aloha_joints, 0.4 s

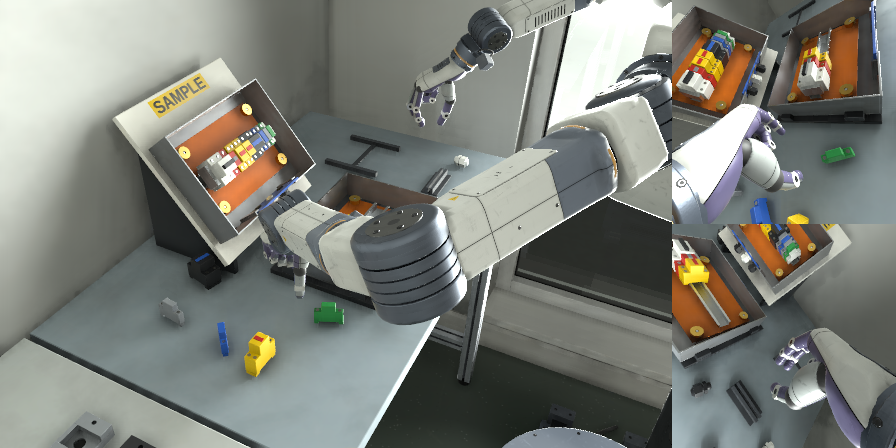R joints 93 42 -112 98 72 -35 27, 590 -125 179, 0 0 -100, 77 64 0, 26, tips 15 26 124, 24 67 125, 7 67 125, -10 40 66, -22 39 59. L joints 53 77 -80 98 96 -31 -28, 499 379 97, 1 0 -100, -78 62 0, 40, tips 15 -9 124, 15 -84 126, 6 -44 74, -10 -40 66, -21 -39 60. Torso joints 778. Base. Camera -140 972 837, 55 -60 -59, -73 -68 0
[0.933, 1.341, -1.389, 1.711, 1.671, -0.545, -0.491, 0.42, 0.015, -0.009, 0.124, 0.015, -0.084, 0.126, 0.006, -0.044, 0.074, -0.010, -0.040, 0.066, -0.021, -0.039, 0.060, 1.620, 0.737, -1.953, 1.716, 1.264, -0.620, 0.468, 0.27, 0.015, 0.026, 0.124, 0.024, 0.067, 0.125, 0.007, 0.067, 0.125, -0.010, 0.040, 0.066, -0.022, 0.039, 0.059, 0.778, 0.000, 0.000, 0.000]

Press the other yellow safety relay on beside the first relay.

[0.844, 1.340, -1.275, 1.437, 2.159, -0.830, -1.308, 0.41, 0.015, -0.009, 0.124, 0.015, -0.084, 0.126, 0.006, -0.043, 0.074, -0.010, -0.040, 0.066, -0.021, -0.040, 0.060, 1.620, 0.737, -1.953, 1.716, 1.265, -0.620, 0.468, 0.27, 0.014, 0.026, 0.124, 0.024, 0.067, 0.125, 0.007, 0.067, 0.125, -0.010, 0.040, 0.066, -0.021, 0.039, 0.059, 0.778, 0.000, 0.000, 0.000]
